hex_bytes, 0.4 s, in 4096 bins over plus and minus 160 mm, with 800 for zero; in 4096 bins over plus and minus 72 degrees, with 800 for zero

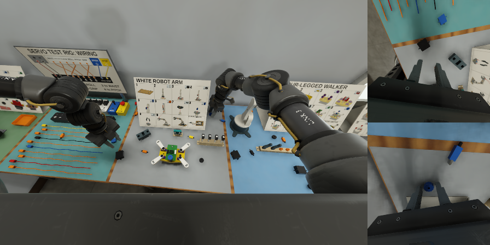R 189 648 532, -17 98 -3, 19 0 -98, 35. L -325 526 256, 1 100 0, 48 0 88, 32. Base. Head 0 55. Camera 1471, 0 82 57, 100 0 0

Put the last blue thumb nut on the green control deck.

7FA803808800800800FFF800800800800800800B4A800800800800800
